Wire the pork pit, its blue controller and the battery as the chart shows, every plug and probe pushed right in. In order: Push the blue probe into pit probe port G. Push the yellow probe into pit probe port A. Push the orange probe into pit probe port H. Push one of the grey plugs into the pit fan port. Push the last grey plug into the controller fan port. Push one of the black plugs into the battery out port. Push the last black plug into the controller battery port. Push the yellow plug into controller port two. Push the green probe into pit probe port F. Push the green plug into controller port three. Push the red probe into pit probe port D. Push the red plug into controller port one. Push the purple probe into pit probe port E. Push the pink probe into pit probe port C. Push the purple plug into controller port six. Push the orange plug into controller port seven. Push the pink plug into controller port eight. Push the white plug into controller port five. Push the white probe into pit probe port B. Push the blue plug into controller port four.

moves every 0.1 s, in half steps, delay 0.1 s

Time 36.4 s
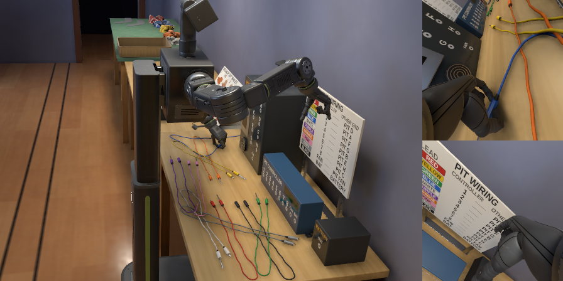C525 R598642609500600500598500522061t513489603i513589604m505536563r492533556l482533550e520615555 L526751768518597519428500569009t515476591i517448591m505463553r491464547l482465543e467649805

Li499492501m500500505r500502505l501502503
Li498493501m500500505r500501504l500501503
Lt499500500i498495500m500500505r500501505l501502503
Lt500499500i498497500m500500505r500501504l501502503
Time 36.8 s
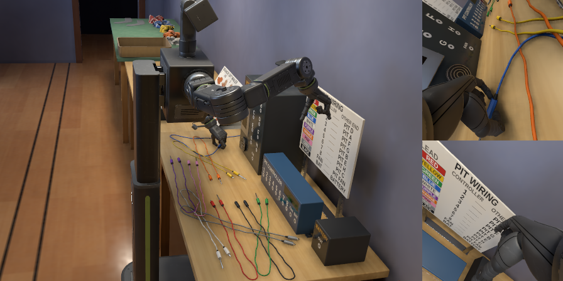C525 R598642609500600500598500522061t513489603i513589604m505536563r492533556l482533550e520615555 L526751768518597519428500569015t514480591i515441591m505463558r491465551l482466546e467649805

Li498498500r500501504
L498496501i498500500r500500502
L502490503m500500501r500500501l500500501
L506476510i500502500r500500501l500499501
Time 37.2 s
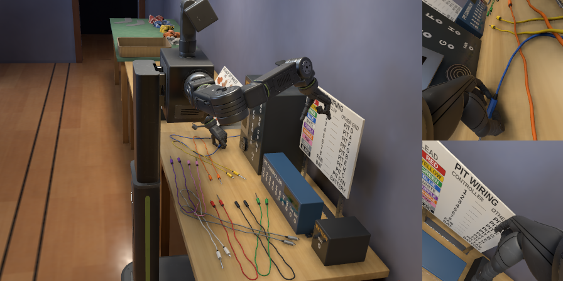C525 R598642609500600500598500522061t513489603i513589604m505536563r492533556l482533550e520615555 L526751768518597519428500569015t514479591i514439591m505463562r491466555l482468548e467649805

L516458518i500503500
L518450522
L520452521l500499501
L514464515i500501500
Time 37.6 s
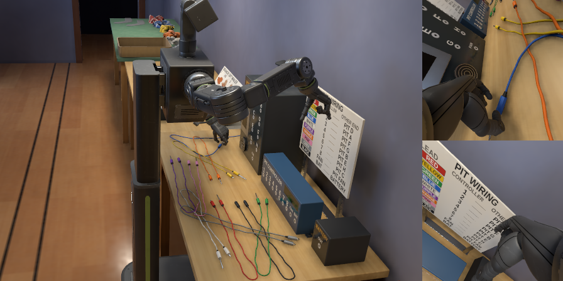C525 R598642609500600500598500521061t513489603i513589604m505536563r492533556l482533550e520615555 L529745771518597519428500569014t514479591i514442591m505463562r491466556l482468549e467643806

L508478509
hold
hold
L498498501
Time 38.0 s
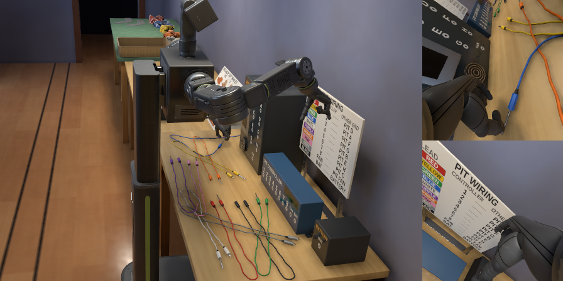C525 R598642609500600500598500522061t513489603i513589604m505536563r492533556l482533550e520615555 L530741772518597519428500569013t514479591i514442591m505463562r491466556l482467550e466641806

hold
hold
hold
R503494501508502502500e497486502 L498486501497498499500
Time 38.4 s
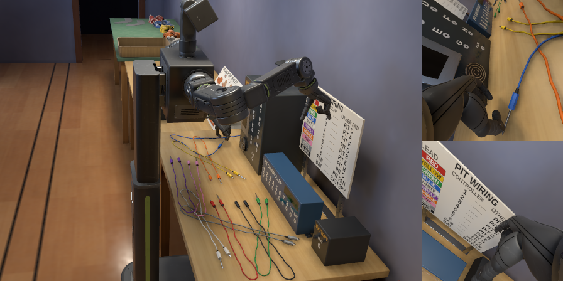C525 R598642609500600500598500522061t513489603i513589604m505536563r492533556l482533550e520615555 L530741773518597519428500569013t514479591i514442591m505463562r491466556l482467550e466641806

R510492501516506504500e496478505 L498472504493498497500
R523494500530514507500e502486503 L496452505488494496500
R535502495544520511500t500503501i500498501e510510501 L496436505485492495500
R545526485553526514500t500505502i500495502m500500499r500500499l500500499e518542496 L497422507481490495500
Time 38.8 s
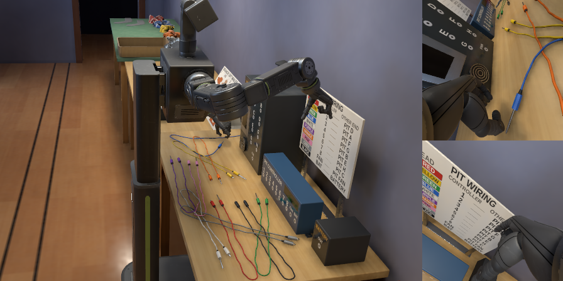C525 R600641610497599511598501517060t513489603i513589604m505536563r492533556l482533550e520613556 L530736773519597515427504568013t514479591i514442591m505463562r491466556l482467550e464636806

R548554471556530520500t500515503i500485503m500500498r500500498l500500498e521574492 L498414504480488494500
R545584454552532520500t500503501i500497501m501500500r500500499l500499500 L498404504479484492500
R538606444546534521500t500503498i500497496l500500501 L496394505478480490500
R525616433537534519500t500503493i500494488m500500501 L494386513477476488500e403466460
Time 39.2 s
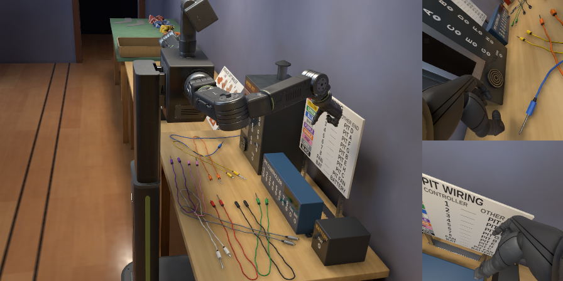C525 R608650606491591541600509502048t513498606i513580606m505536562r492533555l482533550e522623555 L530722774522597506422514561013t514479591i514442591m505463562r491466556l482467550e453627804

R512618423530534519500t500509488i500490486 L491382524477474488500
R499616414522536517500t500510487i500491489 L486384539478472490500
R489614408518536517500t500510491i501490495 L479390550478468490500
R479610408510534517500t500510496i501490499 L475404559478466490500
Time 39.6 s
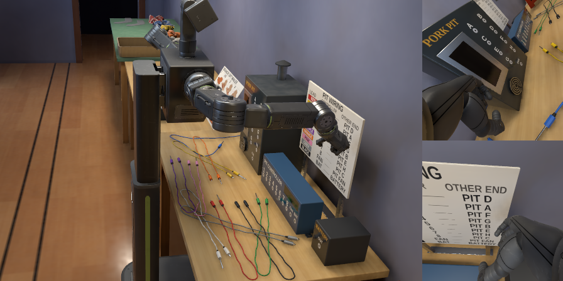C525 R610669595490580559597521486031t513509593i513568592m505536563r492533555l482533550e519621554 L528703778527596498415525547013t514479591i514442591m505463562r491466556l482467550e437621795

R470606404507534515500t501510499i501495500 L471420564479462492500e414508435
R460600403504532514500t500504499i500495500 L474444558481466493500
R452594403500532512500i500497500 L478466544487474494500
R444588403497532511500t500499500 L488484526492484495500
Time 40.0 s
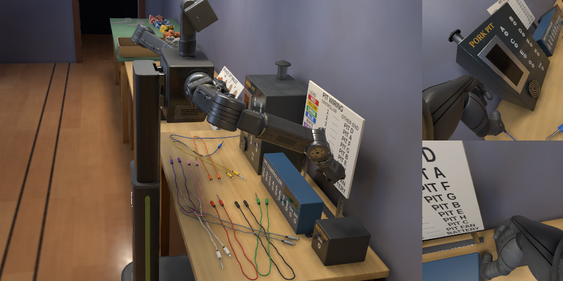C525 R606687579495576564590531470017t514518590i514559591m505536563r492533555l482533550e517619554 L524690788532594493409533526013t514479591i514442591m505463562r491466556l482467550e425623786

R436584403495532510500t500501500 L494494513
R429578403494534509500i500498499
R424572401490534506500t501506499i501494498m500500498r500501499l500500498
R417566403489534505500t501502500i500501500m500501500r500500501l501500500e464500494
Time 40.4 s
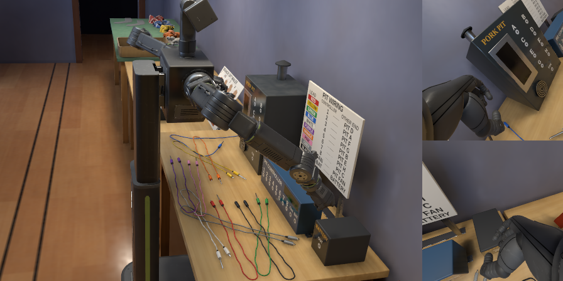C525 R596701563503577563581535453015t513519590i514557591m505536562r492533555l482533550e513618553 L524689790534594493408535521013t514479591i514442591m505463562r491466556l482467550e424623785

R411562404486534504500i500502501r500500501e454506493
R408560406484536500500m500500501l500500501e448514492
R404560408483538499500e447512494
R402560412482540497500e453510496
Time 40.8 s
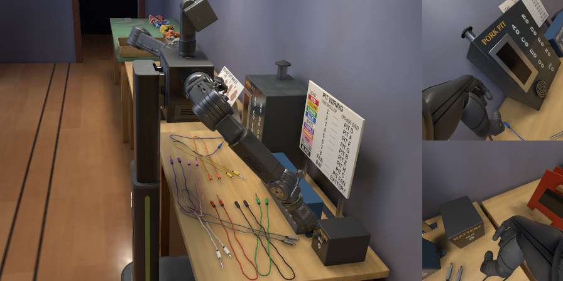C525 R583711546514582555570531436014t514521590i515557592m505537562r492534556l482533550e505619552 L523689790534594493409535521013t514479591i514442591m505463562r491466556l482467550e424623785

R402564417481544495500
R407572423478548490500e499510498
R416582432474552488500e532516499
R436594448473552483500
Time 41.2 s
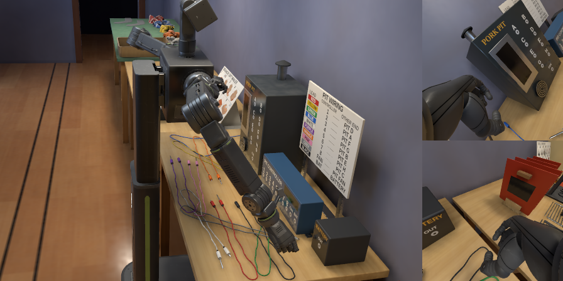C525 R568723532530587540552521417014t514521590i515557592m505536562r492534556l482533550e502621552 L523689790534594493409535521013t514479591i514442591m505463562r491466556l482467550e424623785

R453602461471550483500
R471594475475542485500
R486574488479530489500
R493544497487518494500
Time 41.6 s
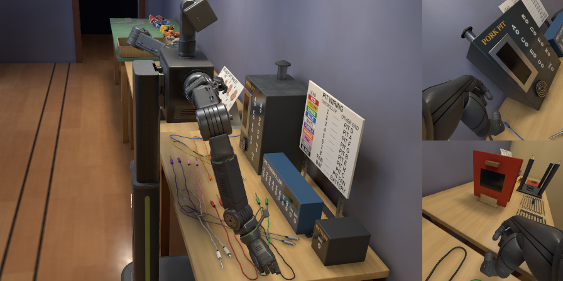C525 R561738525546587518530504405014t514521590i515557592m505536562r492534556l482533550e513632552 L523689790534594493408535521013t514479591i514442591m505463562r491466556l482467550e424623785

R498522501
hold
hold
hold
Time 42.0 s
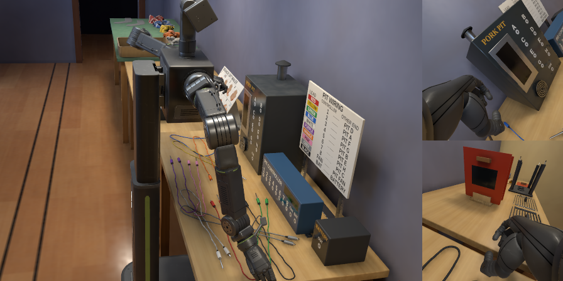C525 R560742525549587512524500403014t514521590i515557592m505536562r492534556l482533550e515635552 L523689790534594493409535521013t514479591i514442591m505463562r491466556l482467550e424623785

hold
hold
hold
L501500502
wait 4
B494500500
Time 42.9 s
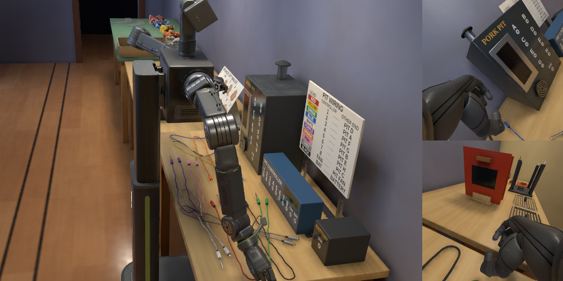C525 R561742525549587512524500403014t514521590i515557592m505536562r492534556l482533550e515635553 L524689790534594493409535521013t514479591i514442591m505463562r491466556l482467550e424623785

B484500500
B472500500
L487496498 B461500500
B451499500
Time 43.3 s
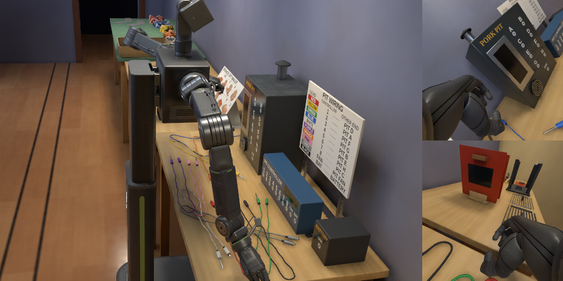C525 R551742523548587512524500403014t514521590i515557592m505536562r492534556l482533550e505635550 L514689788534594493408534521013t514479591i514442591m505463562r491466556l482467550e413623782

B444499499
B440499499
B437500500
B436500500
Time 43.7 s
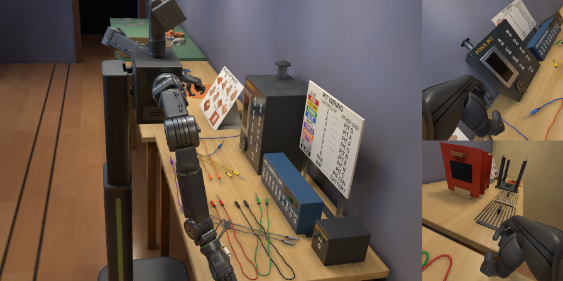C525 R526742517549587512524500403014t514521590i515557592m505536562r492534556l482533550e481635545 L489689782534594493409535521013t514479591i514442591m505463562r491466556l482467550e390623777

B438500500
B443499499
B450499499
B458500500
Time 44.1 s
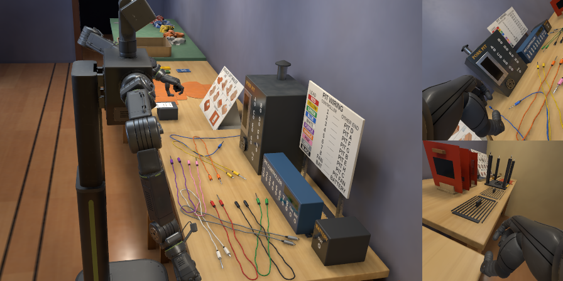C525 R501742511549586512524500403014t514521590i515557592m505536562r492534556l482533550e457635539 L465689776534594493409535521013t514479591i514442591m505463562r491466556l482467550e366623772

B468500500
B480500500
B492500500
B499504505
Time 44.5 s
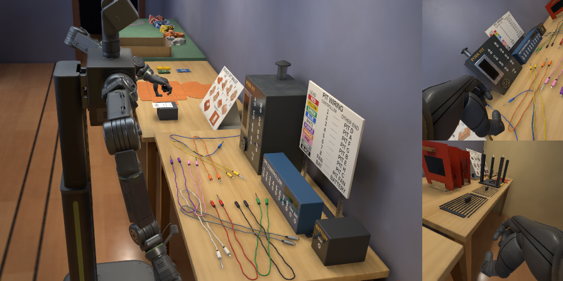C525 R492742509549586512524500403014t514521590i515557592m505536562r492534556l482533550e448635537 L456689774534594493409535521013t514479591i514442591m505463562r491466556l482467550e357623770

B503511512
B505520522
B506529531
B507537540
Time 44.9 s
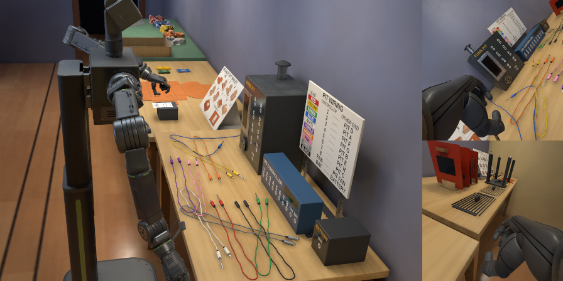C525 R502743522548587515530500405014t514521590i515557592m505536562r492534556l482533550e455634547 L450689784534594495407534516013t514479591i514442591m505463562r491466556l482467550e350624775

B509544548
B510550556
B510556562
B510561567
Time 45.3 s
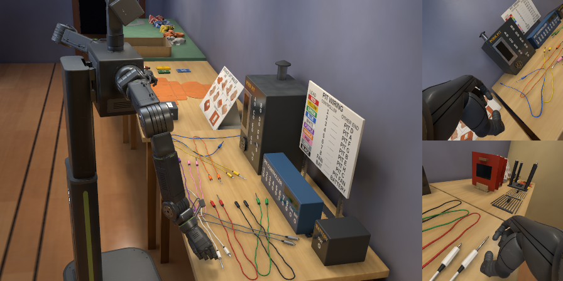C525 R521742560545587522544500410014t514521590i515557592m505536562r492534556l482533550e471635578 L429689811534594500406534501013t514479591i514442591m505463562r491466556l482467550e332623785

R497496502 B511565572
B512569576
B512571578
B512572579
